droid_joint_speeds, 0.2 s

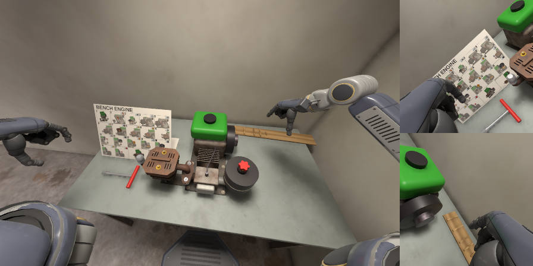R joints 64 89 -74 89 89 -69 0, 543 -286 293, 0 1 -100, 91 43 0, 72, tips 15 -12 123, 15 106 124, 6 44 74, -10 40 66, -22 39 60. L joints 101 73 -38 109 95 -108 -7, 296 433 364, 0 -1 -100, -98 18 0, 44, tips 15 -6 120, 15 -88 122, 7 -44 74, -10 -40 66, -21 -39 59. Torso joints 551. Base. Head 5 47. Camera 110 6 672, 68 6 -73, 8 -100 0

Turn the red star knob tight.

[0.01, 0.00, 0.00, 0.01, 0.00, 0.00, 0.00, 0.25, 0.000, 0.000, 0.000, 0.000, 0.000, 0.000, 0.000, 0.000, 0.000, 0.000, 0.000, 0.000, 0.000, 0.000, 0.000, 0.01, 0.00, 0.01, 0.00, 0.01, 0.00, 0.00, 0.54, 0.000, 0.000, 0.000, 0.000, 0.000, 0.000, 0.000, 0.000, 0.000, 0.000, 0.000, 0.000, 0.000, 0.000, 0.000, 0.000, 0.195, -0.205, 0.39, 0.00, 0.00]
